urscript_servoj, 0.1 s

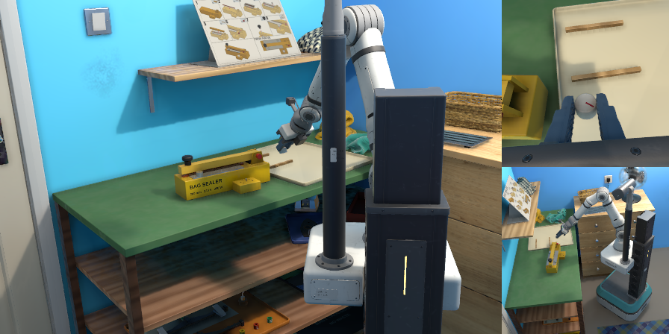R joints -32 20 120 129 10 40, 551 339 106, 54 48 -69, 70 -71 4, 24. Torso joints 388. Base. Camera -1305 112 624, 94 17 -30, 17 -98 -5
servoj([-0.5555, 0.3469, 2.1015, 2.2500, 0.1662, 0.7007])
rq_move(199)
set_torso([0.388])
set_base([0.000, 0.000, 0.0000])

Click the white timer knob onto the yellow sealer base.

servoj([-0.5725, 0.3065, 2.1859, 2.2241, 0.2634, 0.6715])
rq_move(255)
